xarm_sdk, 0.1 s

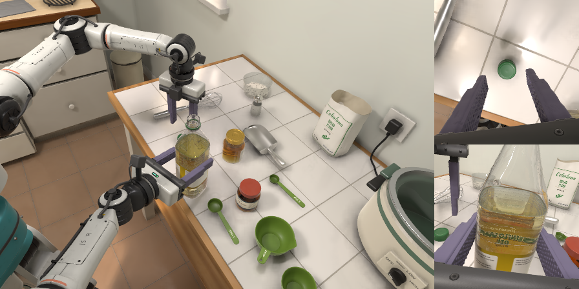R 462 380 132, 44 88 -20, 89 -45 0, 76. L 375 548 80, 0 0 -100, 97 -26 0, 59. Camera 577 -125 721, -8 69 -72, 98 20 7
right.set_servo_cartesian([461.6, 380.0, 131.6, 179.8, -78.4, 63.7])
right.set_gripper_position(505)
left.set_servo_cartesian([375.3, 547.7, 80.4, 179.8, -0.2, 75.1])
left.set_gripper_position(391)

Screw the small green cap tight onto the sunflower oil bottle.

right.set_servo_cartesian([462.4, 378.8, 131.7, 179.8, -78.5, 63.7])
right.set_gripper_position(442)
left.set_servo_cartesian([374.3, 545.7, 47.9, 179.8, -0.2, 75.1])
